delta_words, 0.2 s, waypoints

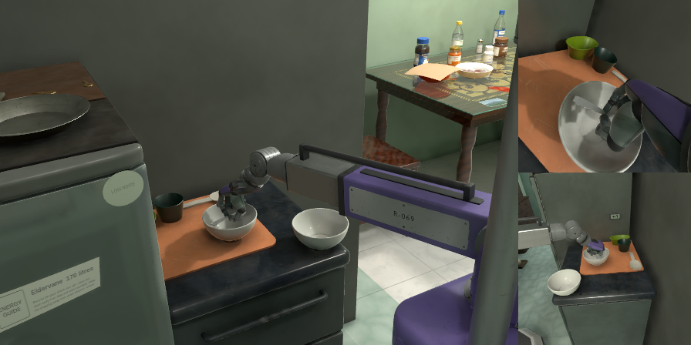R -120 770 1251, -13 98 -12, -65 1 76, 0, tips 18 38 104, 20 55 103, 7 32 72, -8 28 67, -17 31 59. Camera 827, -2 45 89, 100 5 0

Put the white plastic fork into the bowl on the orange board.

R right 1 down 17 near 1 tipaway 0t500502498i501497498m500500500r500500499l501500500
